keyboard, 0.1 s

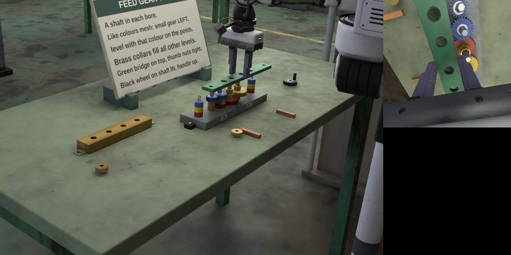R 152 459 1408, 0 100 0, -77 0 63, 36. Base. Camera 1411, 2 41 91, 100 -4 0

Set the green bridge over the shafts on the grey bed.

> x10
